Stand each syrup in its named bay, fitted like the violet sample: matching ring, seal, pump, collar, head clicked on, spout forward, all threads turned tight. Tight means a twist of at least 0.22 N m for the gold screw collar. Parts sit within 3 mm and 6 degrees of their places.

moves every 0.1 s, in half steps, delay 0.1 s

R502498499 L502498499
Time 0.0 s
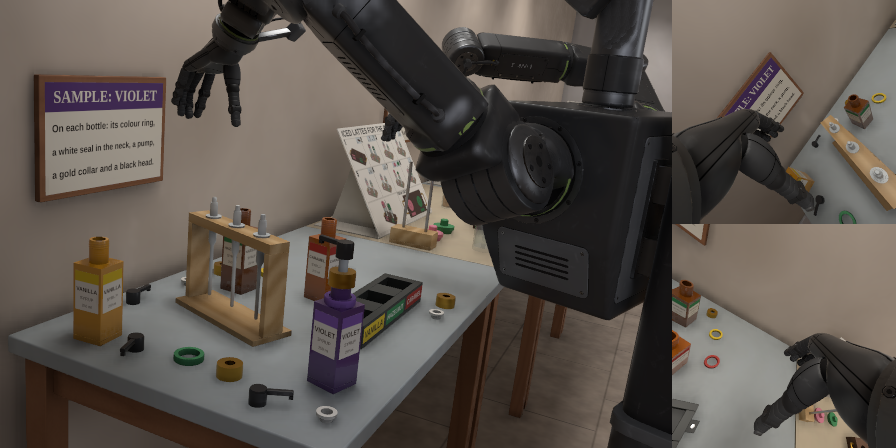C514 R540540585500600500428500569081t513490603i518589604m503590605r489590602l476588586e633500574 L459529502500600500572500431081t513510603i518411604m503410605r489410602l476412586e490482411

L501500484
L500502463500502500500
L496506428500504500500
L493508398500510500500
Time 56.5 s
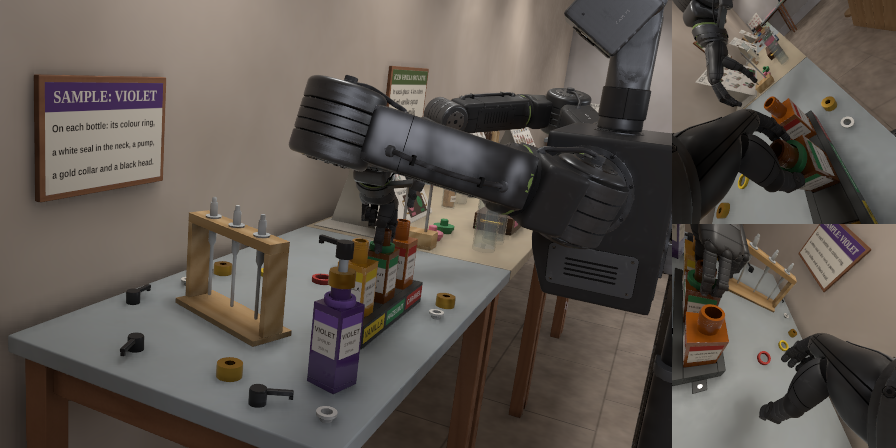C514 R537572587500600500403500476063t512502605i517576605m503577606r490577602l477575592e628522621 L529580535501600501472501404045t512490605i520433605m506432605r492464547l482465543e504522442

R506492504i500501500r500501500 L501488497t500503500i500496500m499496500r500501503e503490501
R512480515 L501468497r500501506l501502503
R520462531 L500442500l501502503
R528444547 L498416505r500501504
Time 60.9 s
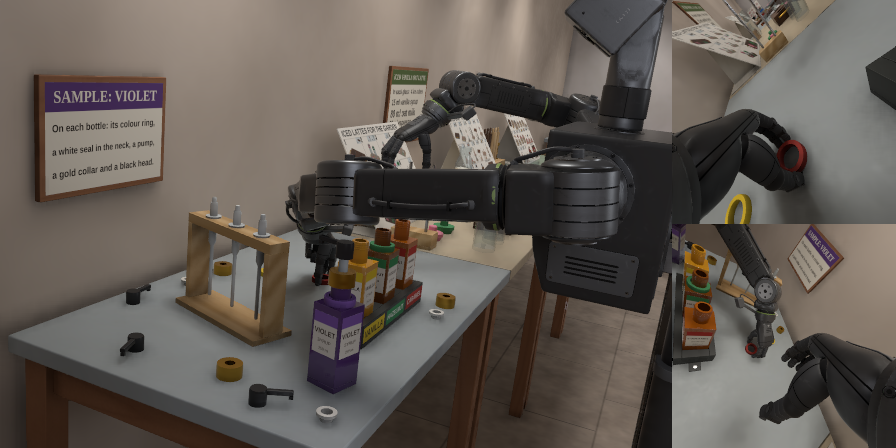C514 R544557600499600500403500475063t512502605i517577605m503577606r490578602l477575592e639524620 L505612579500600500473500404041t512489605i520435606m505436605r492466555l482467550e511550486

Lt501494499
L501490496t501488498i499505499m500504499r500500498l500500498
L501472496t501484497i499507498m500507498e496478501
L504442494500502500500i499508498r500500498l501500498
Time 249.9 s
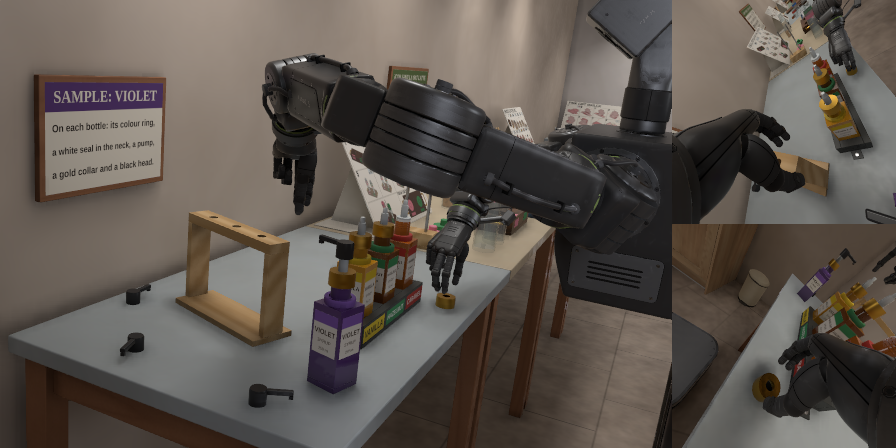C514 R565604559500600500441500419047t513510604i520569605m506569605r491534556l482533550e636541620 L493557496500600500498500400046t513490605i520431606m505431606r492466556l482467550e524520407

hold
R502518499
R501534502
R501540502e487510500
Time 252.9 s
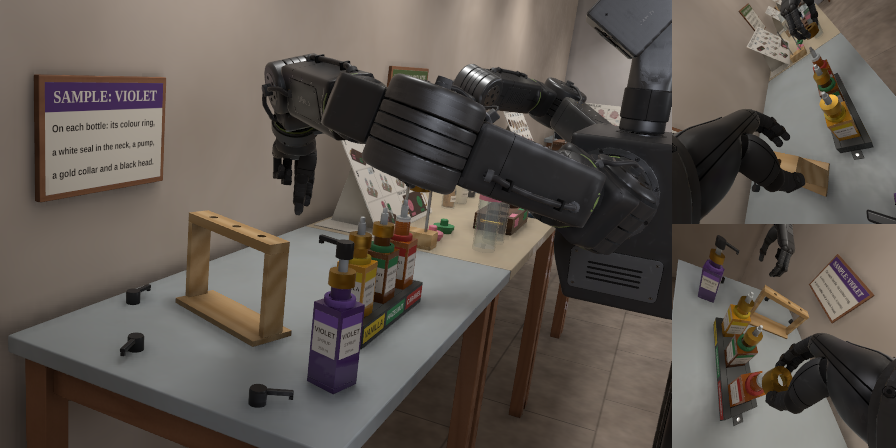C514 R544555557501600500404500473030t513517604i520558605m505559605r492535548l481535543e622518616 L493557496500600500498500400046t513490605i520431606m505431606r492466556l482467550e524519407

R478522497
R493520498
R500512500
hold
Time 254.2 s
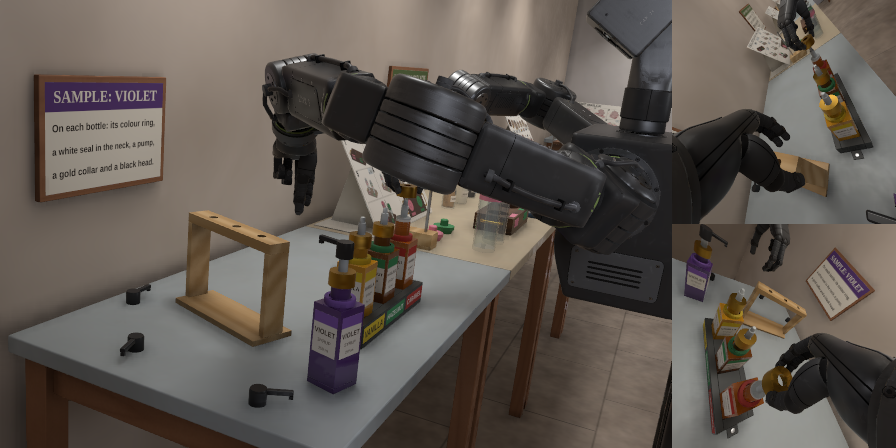C514 R540559556500600500403500476030t513517604i520558605m505559605r492535548l481535543e616518615 L494557497500600500498500400046t513490605i520431606m505431606r492466556l482467550e524519407

R502510499
R502512499
R502512499
R502512499
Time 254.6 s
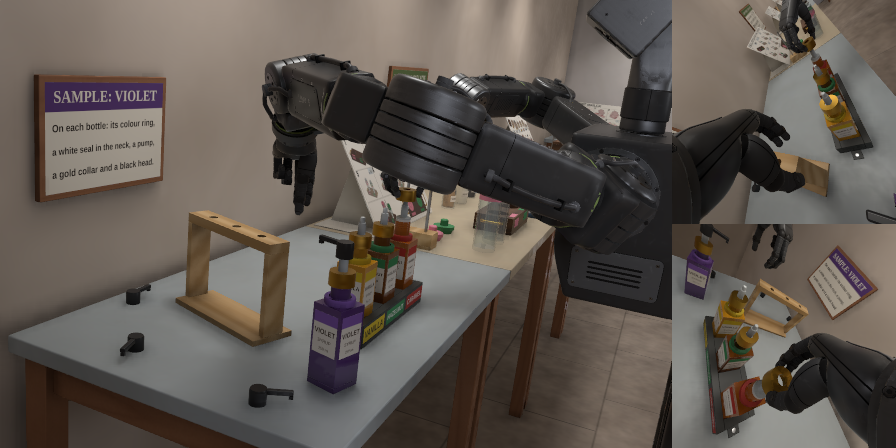C514 R539561556500600500403500476030t513517604i520558605m505559605r492535548l481535543e616518615 L493557496500600500498500400046t513490605i520431606m505431606r492466556l482467550e524519407

R504512499
R504512499
R502512499
R503512501
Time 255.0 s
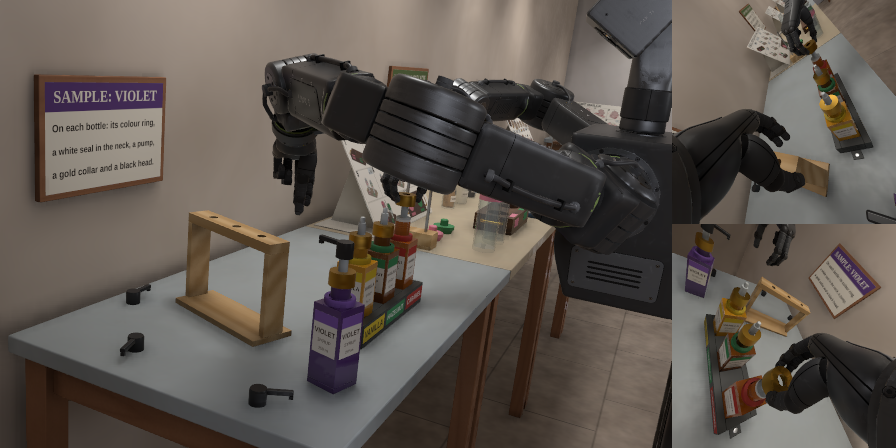C514 R540563556500600500403500476030t513517604i520558605m505559605r492535548l481535543e616519615 L493557496500600500498500400046t513490605i520431606m505431606r492466556l482467550e524519407

R502512499
R502512499
R502510499t500519495m500491497r500501499
R502508499
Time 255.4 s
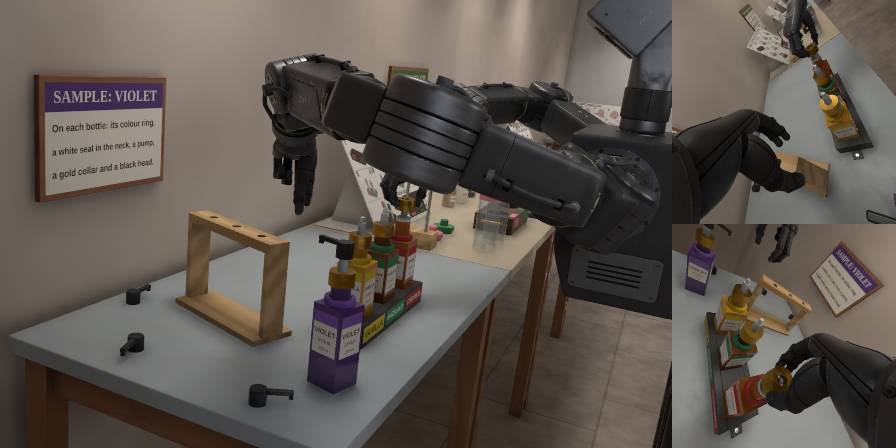C514 R540565556500600500403500476030t513517604i520558605m505559605r492535548l481535543e616520615 L493557497500600500498500400046t513490605i520431606m505431606r492466556l482467550e524519407

R502508499
R502506499
R503506501
R503508501
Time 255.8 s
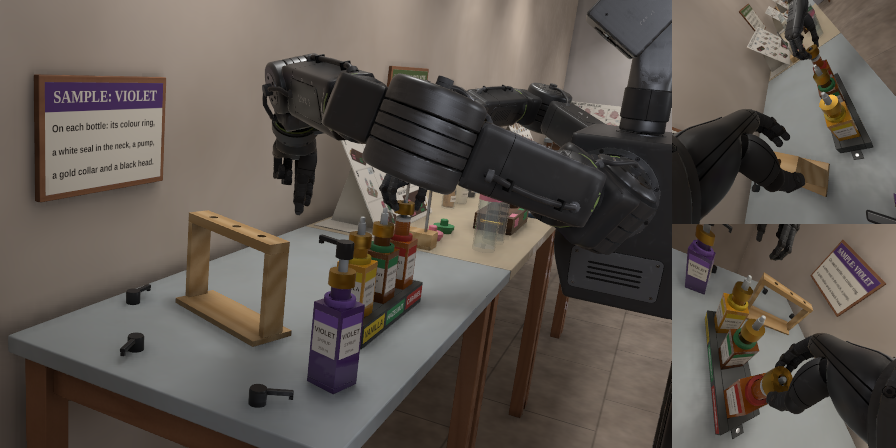C514 R539567556500600500403500476030t512517604i520558605m505560605r492536547l481535543e615521616 L493557496500600500498500400046t513490605i520431606m505431606r492466556l482467550e524519407

R502510499
R502510499
R504510499
R504512499t502518495
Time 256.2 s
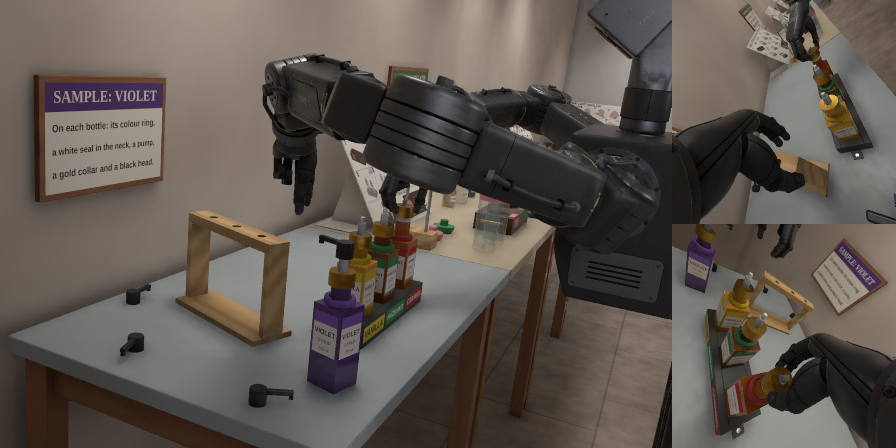C514 R539568556500600500403500476030t512517604i520558605m505560605r492536547l481535543e615521616 L493557497500600500498500400046t513490605i520431606m505431606r492466556l482467550e524519407

R502510499
hold
hold
hold
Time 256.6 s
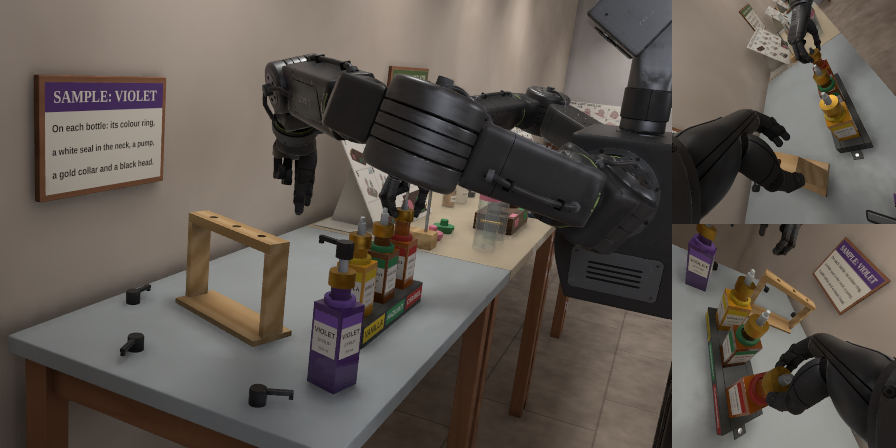C514 R539570556500600500403500476030t512517604i520558605m505559605r492536547l481535543e615522616 L494557496500600500498500400046t513490605i520431606m505431606r492466556l482467550e524519407

R503502501500544500500
R503502501500590500500e451464475
R502500499500624500500e425420450
R503500497503636501500e406378417
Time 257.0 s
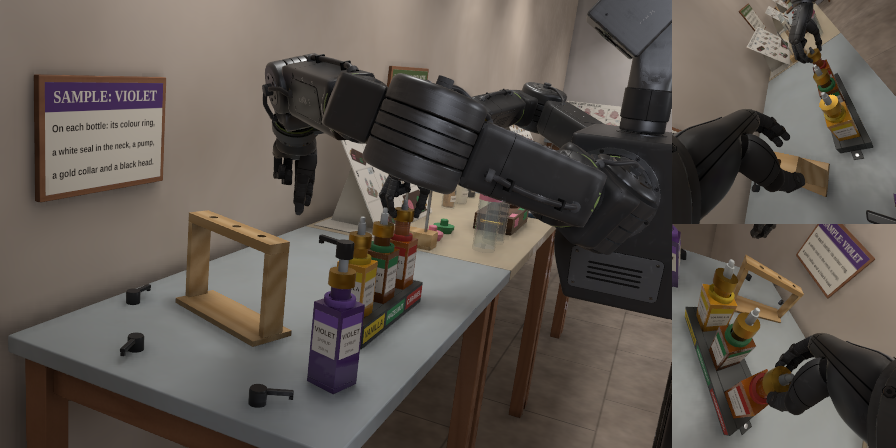C514 R540570556501600500400501504030t512517604i520558605m505560605r492536547l481535543e612520615 L494557497500600500498500400046t513490605i520431606m505431606r492466556l482467550e524519407

R504500499503640501500t504518496i498490497m500490497e403352382
R503500501504640501500e409346352
R503502503504642501500e422358328
R503502503504642501500e433380314
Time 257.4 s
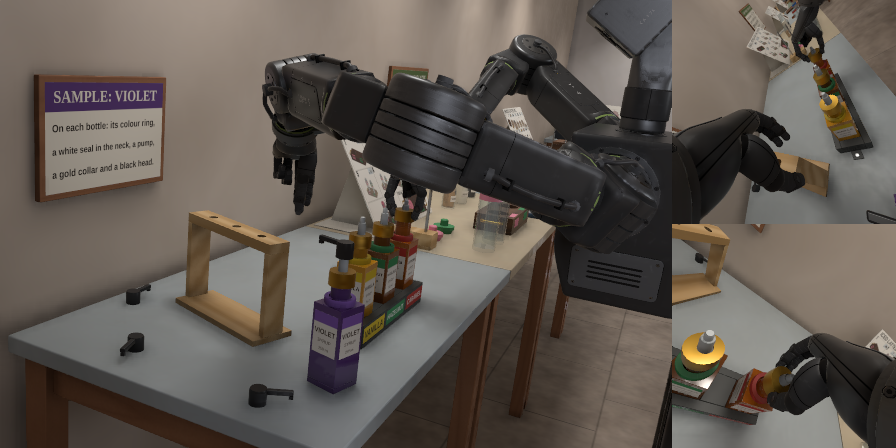C514 R539570556501600498432502573030t511517604i520558605m506560605r492536547l481535543e598499599 L493557497500600500498500400046t513490605i520431606m505431606r492466556l482467550e524519407

R503500503504644501500e445406310
R503500501505636502500t503514497i499493498m500493498e450446342
R502500499503596503500t501505500i500498500m500498500
R502500499503546501500t499500500i500501500m500501500
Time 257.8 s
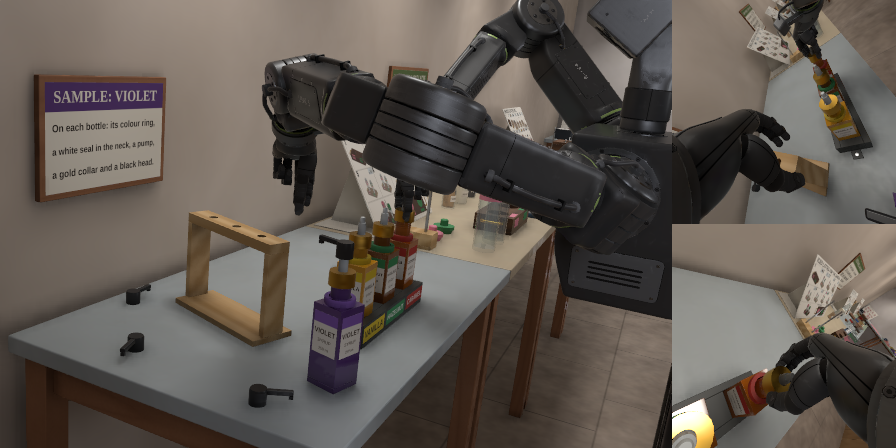C514 R540570556500600500504500600030t512517604i520558605m506560605r492536547l481535543e589482570 L493557496500600500498500400046t513490605i520431606m505431606r492466556l482467550e524519407

R503500501500478500500t499499500m500501500
R503500501500424500500t500498500i499501500m500501500e533484520
R504500499500390500500t500497500i500502500m500502500e548490557
R504498499500374500500t500496500i500506500m500504500r500499501l500499501e558504585
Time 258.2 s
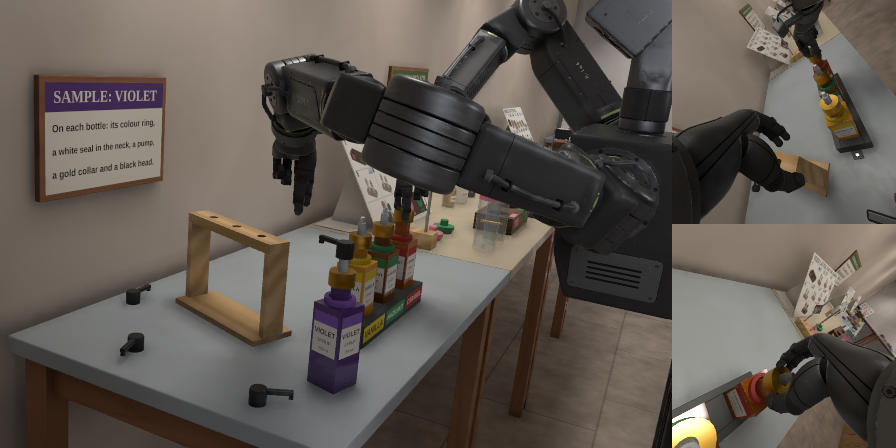C514 R539571557500600500491500600035t512514604i520560605m506562605r492536547l481535543e589480566 L493557496500600500498500400046t513490605i520431606m505431606r492466556l482467550e524519407

R504498499500370500500t500497500i500506500m500504500e563526618
R504500499498368501500t500499500r500499505l500499502e570556643
R504500499498368501500t501500500r500499504l501499505e576588658
R504498501498368501500t501504500i500497500m499497500r500499507l501498506e584604651
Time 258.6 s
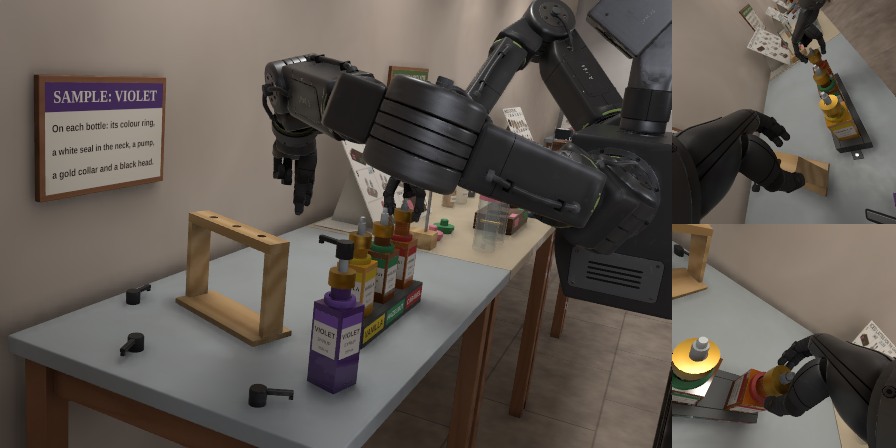C514 R539571556501600500426501567043t512511604i520567605m506566605r492535550l481534545e599483583 L493557496500600500498500400046t513490605i520431606m505431606r492466556l482467550e524519407

R503498503499368503500t501506500i500495500m499495500e585612631
R501498504499374503500i500495500
R501498504499410504500t500504500i500495500m501500500
R501498504499460504500t500504500i500496500m500501500
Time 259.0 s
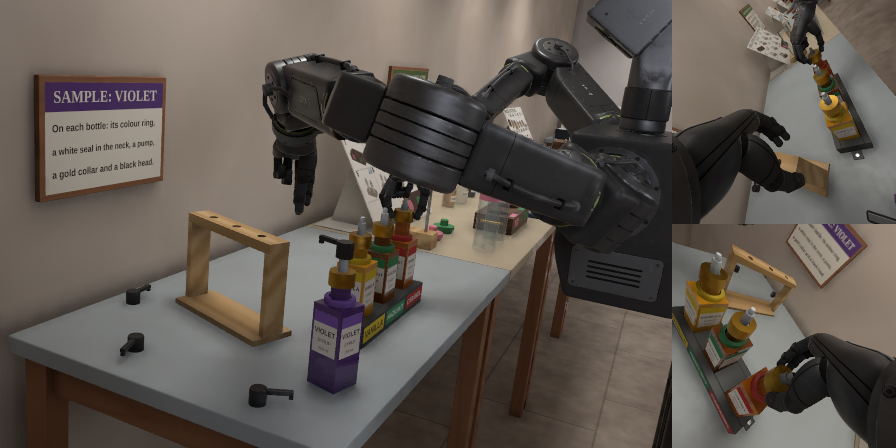C514 R540571556502600501400502499034t513516604i520562605m505562605r492534556l482532550e612499605 L494557497500600500498500400046t513490605i520431606m505431606r492466556l482467550e524519407

R503498501499524503500i500498500m500498500
R502500499500578500500t499510498i499496499m500494499r500500498l500501498
R500500500500612500500t500516496i499492498m500491498l501500498e427456443
R499500498501626502500t502517496i499491498m500491497r500500497l501500498e411438417
